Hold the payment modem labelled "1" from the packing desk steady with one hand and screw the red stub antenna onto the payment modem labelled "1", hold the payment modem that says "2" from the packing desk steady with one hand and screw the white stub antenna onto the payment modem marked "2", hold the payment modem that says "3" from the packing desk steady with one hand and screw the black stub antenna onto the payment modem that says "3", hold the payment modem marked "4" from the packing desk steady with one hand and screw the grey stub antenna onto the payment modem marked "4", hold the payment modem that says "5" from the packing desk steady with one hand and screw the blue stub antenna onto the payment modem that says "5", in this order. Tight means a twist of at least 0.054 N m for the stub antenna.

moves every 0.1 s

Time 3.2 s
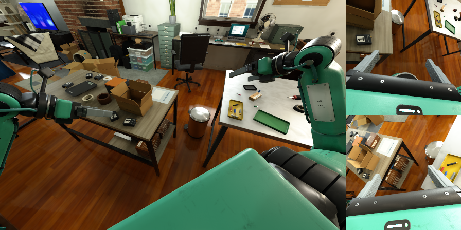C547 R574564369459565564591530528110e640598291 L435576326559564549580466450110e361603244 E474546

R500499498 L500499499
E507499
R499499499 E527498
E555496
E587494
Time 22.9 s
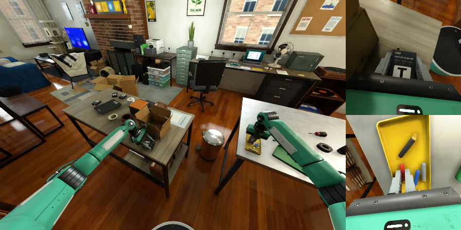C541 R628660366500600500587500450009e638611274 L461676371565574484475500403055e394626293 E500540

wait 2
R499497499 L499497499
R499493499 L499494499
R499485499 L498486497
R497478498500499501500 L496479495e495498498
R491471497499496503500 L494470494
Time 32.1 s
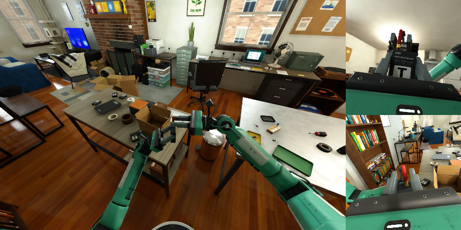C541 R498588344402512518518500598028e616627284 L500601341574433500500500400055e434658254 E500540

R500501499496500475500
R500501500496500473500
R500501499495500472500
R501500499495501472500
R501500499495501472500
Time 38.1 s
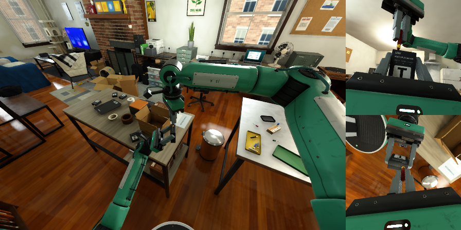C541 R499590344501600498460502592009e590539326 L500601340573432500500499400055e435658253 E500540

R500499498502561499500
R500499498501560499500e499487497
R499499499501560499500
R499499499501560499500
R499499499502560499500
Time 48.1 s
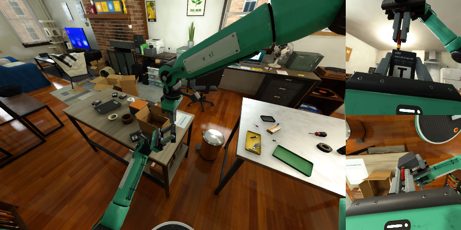C541 R499590344501600499465500406009e569490303 L500601340574433500500499400055e435658253 E500540

hold
hold
R500499499
R500499499500492500500
R500500499499470501500
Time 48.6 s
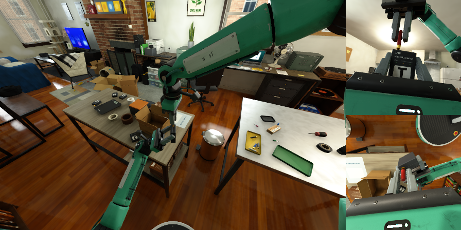C541 R499590344502600499475500403016e570490303 L500601341574433500500500400055e435658253 E500540

R500500499499450501500
R501500499499441501500
R501499499499439501500
R500499499499440501500
R500499499499440501500e512521513
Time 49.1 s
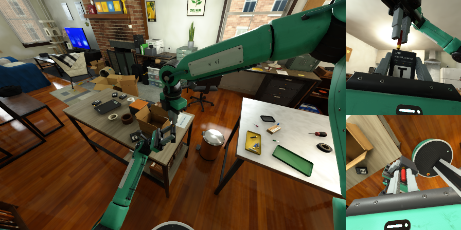C541 R499590344501600499566498425016e580501311 L500601340574433500500500400055e435658253 E500540

R500499499499440501500
R500499499500440501500
R500500499500440501500
R500500498499440500500
R500499498499440500500e505519509
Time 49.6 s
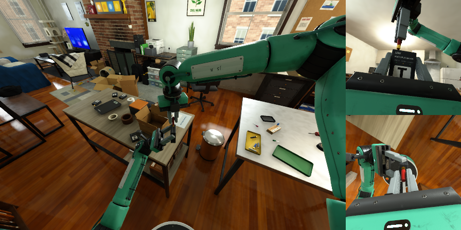C541 R499590344501600499593499537016e585513317 L500601340574433500500500400055e435658253 E500540

R499499499499439501500
R499499499499439501500
R500500499499440501500e504519508
R501500499499440501500
R500500498499439500500
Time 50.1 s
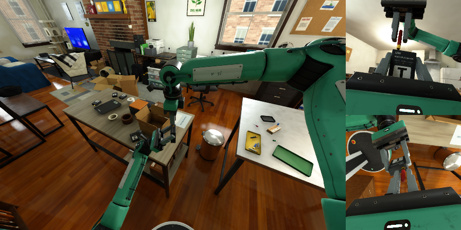C541 R499590344501600499507501600016e588522321 L500601340574433500500500400055e435658253 E500540

R500499498499439500500e501516506
R500499499498440500500
R500499499498440500500
R500499499499440501500e500515505
R500499499499440501500
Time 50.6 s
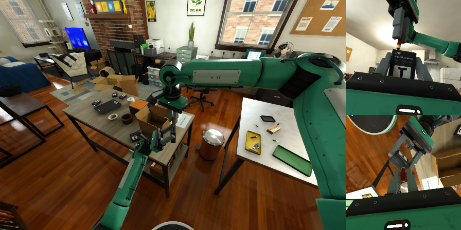C541 R499590344502600499419502559016e589530324 L500601340574433500500500400055e435658253 E500540

R500499499499440501500e500513504
R500500499498440500500
R500500499499440500500
R499500499499439501500e500512503
R500499498499439500500
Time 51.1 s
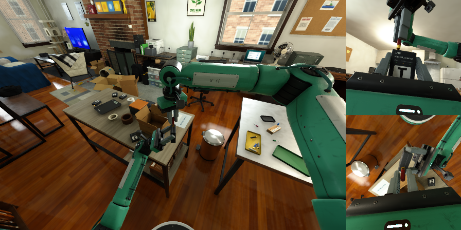C541 R499590344502600499418501443016e590537326 L500601340574433500500500400055e435658253 E500540

R500498499499440500500
R500499499499447500500
R500500499499469500500
hold
R500499498500499500500
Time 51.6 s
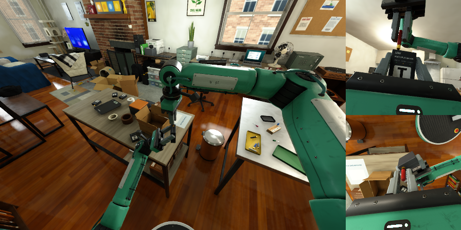C541 R499590344502600499465500406016e589541327 L500601340574433500500500400055e435658253 E500540

hold
R500499499500500500497
Re500496499
hold
R500499499500501500497
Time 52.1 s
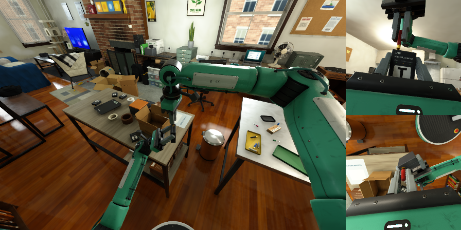C541 R499590344502600499465500406013e589540326 L500601340574433500500500400055e435658253 E500540

hold
R500499499500500500497
hold
hold
R500499499501507500500
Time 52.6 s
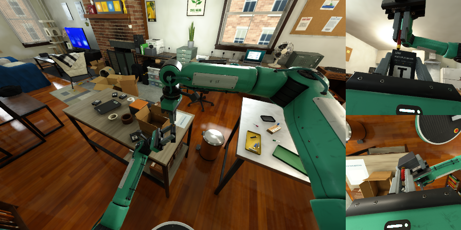C541 R499590344502600499465500406009e589540326 L500601340574433500500499400055e435658253 E500540

R500499499501530500500
R500499499501550500500
R500499499502559499500
R500499498502560499500e499489498
R500499499502561500500
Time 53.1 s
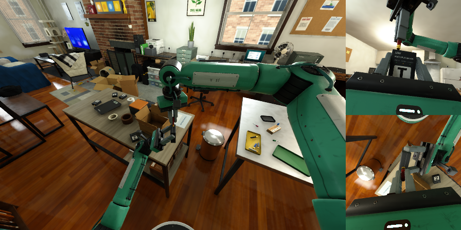C541 R499590344502600499407502464009e589536325 L500601340574433500500500400055e435658253 E500540

R500499499501561500500
R500499499501560499500e498488497
R500499499502560499500
R500499498502561499500
R500499498502561499500e497486496
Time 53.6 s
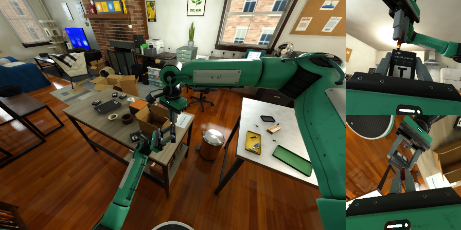C541 R499590344501600499428502569009e589530324 L500601340574432500500500400055e435658253 E500540

R500499499501560499500
R500499499501560499500
R500499499501560499500e495484495 L500499499500500502500
R500499498501560498500
R499499498501560498500
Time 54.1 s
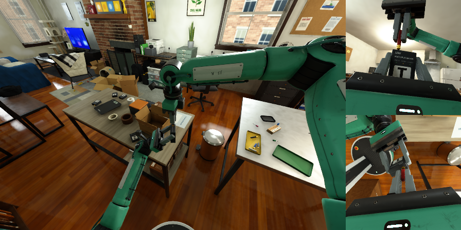C541 R499590344501600498541501591009e588521321 L500601340574433500500499400055e435658253 E500540

R499499499501561499500e493483494
R500499499501561499500
R500499499501560499500
R500499499501560499500
R500499499501561499500e489480491
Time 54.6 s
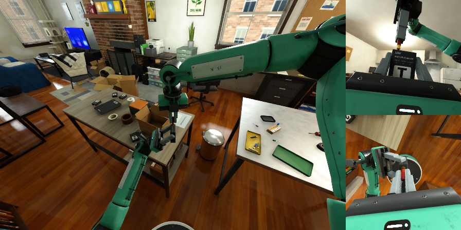C541 R499590344500600499600500503009e585512317 L500601341574433501500499400055e434658253 E500540

R500499499501561498500
R500498499501560498500
R500499499502560499500
R501499499502560499500
R501499499501560498500e482477487
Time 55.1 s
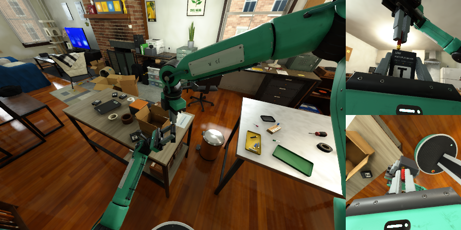C541 R499590344500600499546499411009e579501311 L500601340574433500500499400055e434658253 E500540

R501499499501560498500
R500499499501561498500
R501499499501553499500e477480484
R501498499501531499500
hold
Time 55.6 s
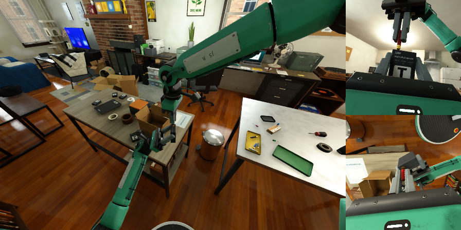C541 R499590344501600500466500406009e570489303 L500601341575433500500499400055e435658253 E500540

hold
R501499499500500499507
hold
R500499498500499500500
R500499498499482500500
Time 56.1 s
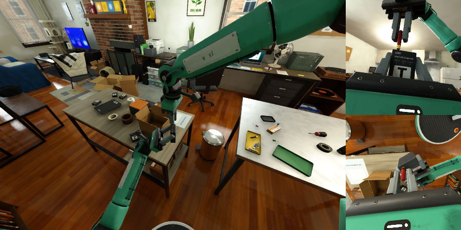C541 R499590344502600500468500405016e569489303 L500601341575433500500500400055e434658253 E500540

R500500499499458500500 L501499499
R501500500499444501500 L501499499500500499500
R501500499499441501500 L501499499
R500499499499441501500
R499499498499440501500
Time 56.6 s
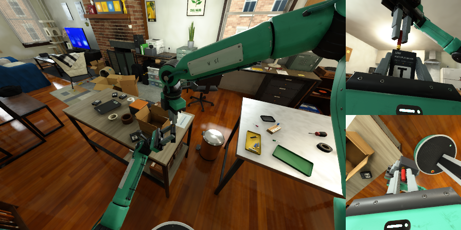C541 R499590344501600499556498417016e578500310 L500601340574433500500499400055e435658253 E500540

R500499498499440501500e512522513
R500500499499441501500
R500500499499441501500
R500499499499441501500
R500499499499441501500e506519510
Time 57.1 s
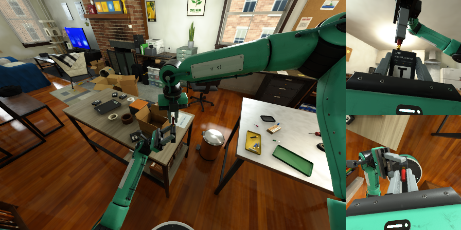C541 R499590344501600498597499524016e585511317 L500601340574433500500499400055e435658253 E500540

R500499499499441501500
R500500498499440501500
R500500498499440500500
R500499499499441501500e503517507
R500499499499441501500 L500499499
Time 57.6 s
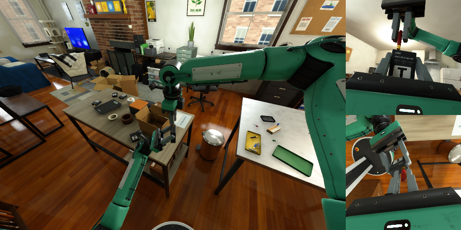C541 R499590344501600498533501594016e588521321 L500601340574433500500499400055e435658253 E500540

R500499499499440501500
R500500498499440500500e501516506
R500500499499441501500
R500499499499441501500
R500499499499440500500e500513504
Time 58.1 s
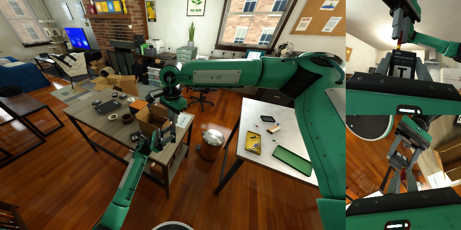C541 R499590344501600499431502572016e589530324 L500601340574433500500499400055e435658253 E500540

R500499499499440500500
R500499499498440500500
R500499499498441501500e500513504
R500500499499441501500
R500499499499441501500
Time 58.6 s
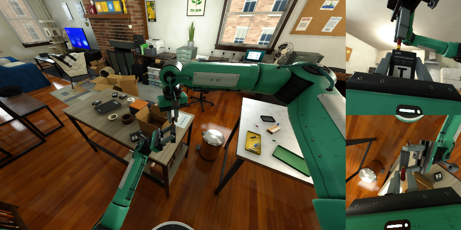C541 R499590344501600499404501470016e590536325 L500601340574433500500500400055e435658253 E500540

R500500498499440500500e499511503
R500499499499441500500
R500499499499458500500
R500499499500482500500
R500499499500496500500
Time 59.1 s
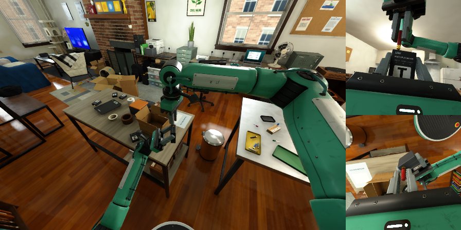C541 R499590344502600499457500410016e589540326 L500601340574433500500499400055e435658253 E500540

hold
hold
R500499498501500500494
hold
R500499499500500500497
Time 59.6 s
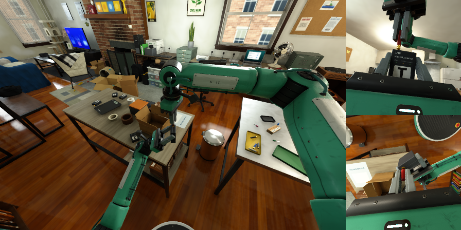C541 R499590344502600499457500410010e590540326 L500601340574433500500500400055e435658253 E500540

hold
R500500499500501500500
R500500499501518500500
R500499499501541500500e499491498
R500499499501555499500
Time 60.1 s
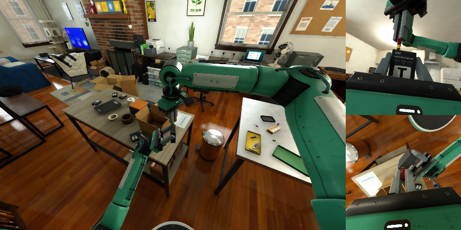C541 R499590344502600499426500433009e590538326 L500601340574433500500499400055e435658253 E500540

R500499498501558499500
R500499499502558499500
R500499499502559499500e499488497
R500499499502559499500
R500499499502558499500
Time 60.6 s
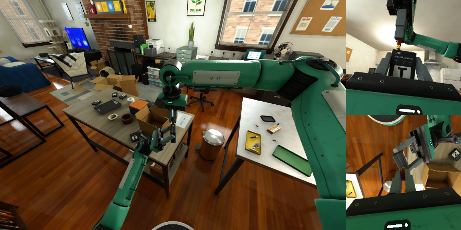C541 R499590344502600499406502535009e589532324 L500601340574432500500500400055e435658253 E500540

R500500498501558499500 L500499499500500501500
R500500499501559499500e498486496
R500499499502559499500
R500499498502559499500
R500499498501559499500
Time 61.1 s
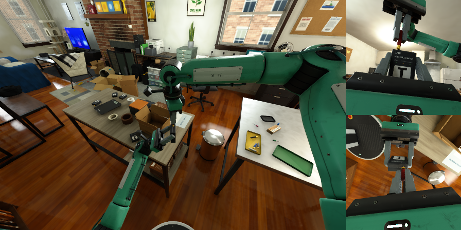C541 R499590344501600499477501597009e589526322 L500601340574433500500499400055e435658253 E500540

R500499498501559499500e495484495
R500500499501558499500
R500499498501558499500
R500499498501559499500e493484494
R500499499500559499500
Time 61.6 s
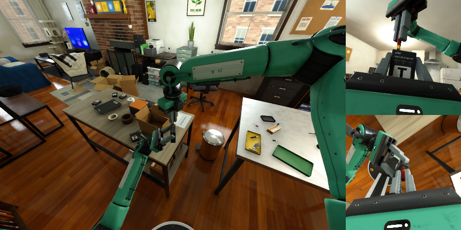C541 R499590344501600499575500566009e587517319 L500601340574433500500499400055e435658253 E500540

R500499499500558499500
R500499499501558499500e490481492
R500499498501559499500
R500499498501559499500
R500499499501558499500
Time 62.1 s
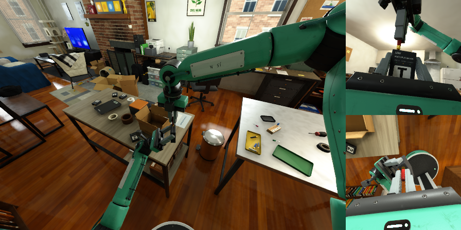C541 R499590344500600499589499454009e583507314 L500601341574433500500499400055e435658253 E500540

R500499499501558498500e485479489
R500499499501559498500
R500499499501559499500
R501499499501559499500
R501499499501558499500
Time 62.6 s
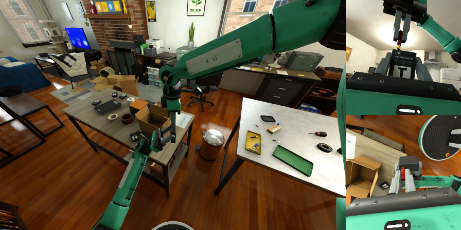C541 R499590344501600499501499400010e575495307 L500601341574433500499499400055e435658253 E500540

R501499498501542499500 L500499499501499500500
R500499498500519499500
hold
hold
R501499499500504500500
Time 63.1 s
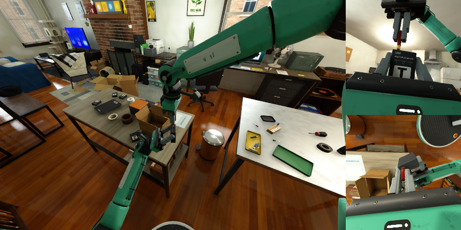C541 R499590344502600499473500404009e571491304 L500601341574433500500500400055e435658253 E500540

R501499498500509500500e492494496
R500499498500507500500 L500499498
hold
hold
hold
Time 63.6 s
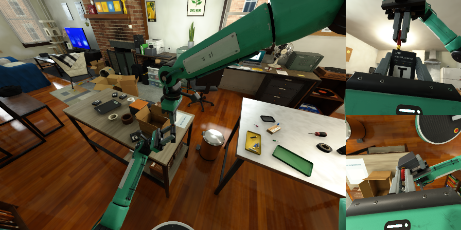C541 R499590344502600500466500406009e569489303 L500601340574433500500500400055e435658253 E500540

hold
R500498499500500500519
hold
hold
hold
hold
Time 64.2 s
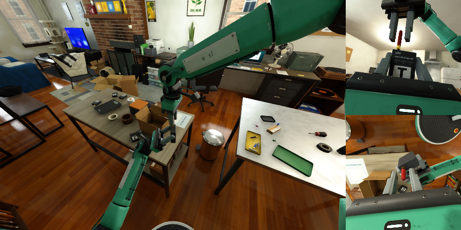C541 R499590344502600499466500406028e569489303 L500601340574433500500500400055e435658253 E500540

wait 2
R501497498
R501494498
R501489499
R503485499499498500496
R509486499497494501500 L497499499
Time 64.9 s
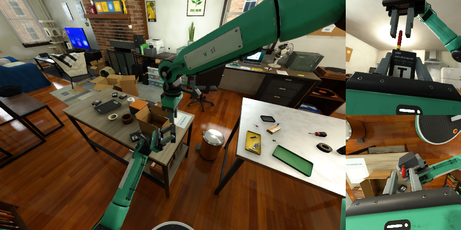C541 R499587344502600499466500406028e571488302 L500601340574433500500500400055e435658253 E500540

R517490499496489503500 L494501499
R528499499494482505500 L488503501500501501500
R537508498492476507500 L482505503500501502500
R545516498491471509500 L474509509501502506500
R550521497492467510500 L468514515502503511500
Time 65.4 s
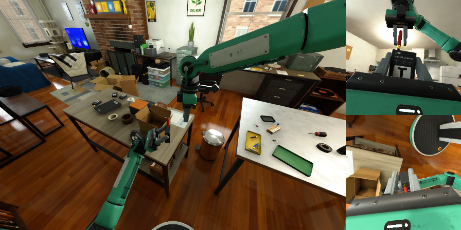C541 R513586344495599488497488401024e593499305 L494603342576435499499500400055e428657255 E500540

R552523497493466511500 L466517520504504518500
R553523498494466511500 L468519523505504524500
R553523499495466512500 L472520524505504529500
R554524499497466513500e542537491 L474520523506504534500
R554524499500466512500 L477519519506504536500
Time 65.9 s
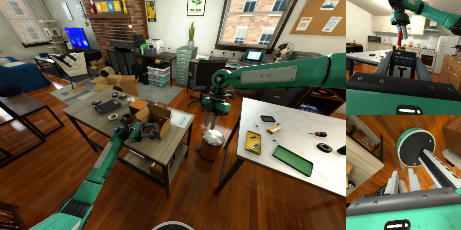C541 R541599344487595471559484421024e621520303 L477614353595471489490505401055e402644272 E500540

R554524499502466512500 L479518517506504537500
R554524499503466512500 L481517515505503537500
R556524501505466511500 L481516514505503537500
R556524502507466510500e526523479 L481517512506503537500
R555524502509466509500e523520478 L481518512506503535500
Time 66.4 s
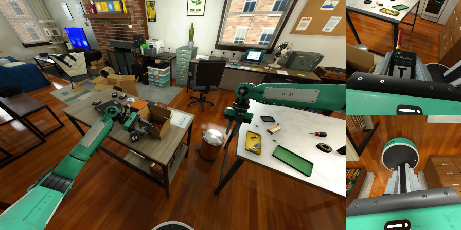C541 R571612345486594468596504471024e639536292 L466624362591539483480504402055e384623288 E500540

R555525502510466507500e522518476 L484522510504502529500
R555525502511466506500 L487529507503501522500
R555525503512466505500 L491537504502501515500
R555524504513465503500e520525472 L495544503501501508500
R553524504514466501500 L499548502501500503500
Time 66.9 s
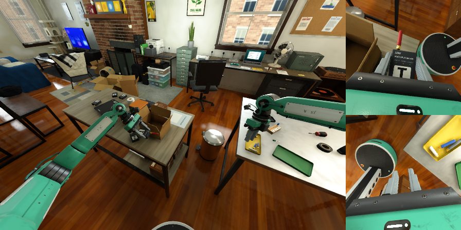C541 R601626347492598479592515535024e651547277 L459639367566574483475500403055e383617294 E500540

R550524504513468500500 L502549502
R543525503512472499500 L503546504
R534526502510477498500 L504542505e518514501
R523524502507484498500 L505535506
R514521501504490499500 L505529505
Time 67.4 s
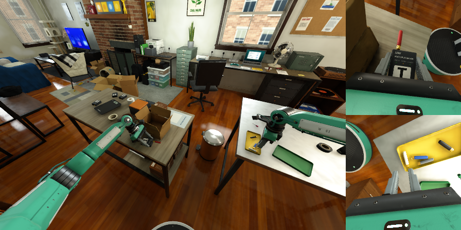C541 R625642349499600498561502579024e656555266 L460666370565574483475500403055e390624293 E500540

R507515500502495499500 L503521504
R502509499 L501516502
R499503499 L500510500
L499507499
L500503499
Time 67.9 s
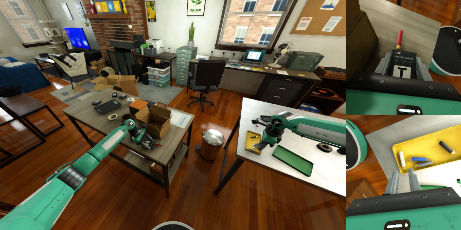C541 R628647349500600500558500582024e656556267 L462675371564575484475500403055e393626293 E500540

L500502499
hold
hold
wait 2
R498499499
hold
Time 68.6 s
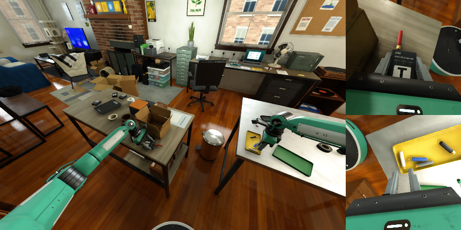C541 R627647349500600500558500582024e656556267 L462676371565575484475500403055e394626293 E500540

R498498499
hold
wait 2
L499500499500500500513
hold
hold
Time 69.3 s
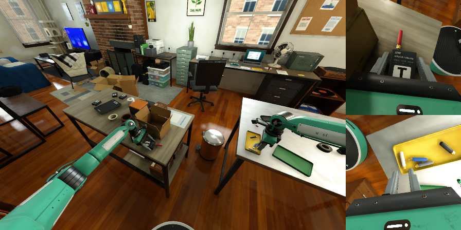C541 R627647349500600500558500582024e656556267 L462676371564575484475500403066e394626293 E500540

hold
L499497499
L499495499
L498490499
L498485499
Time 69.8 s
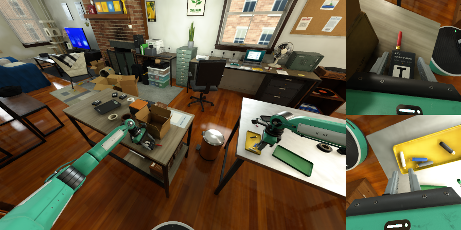C541 R627647349500600500558500582024e656556267 L461673371564575484476500403068e393626293 E500540

L495477498
L492468496
L491459496
L491453496
L493448496500500500500e490486506
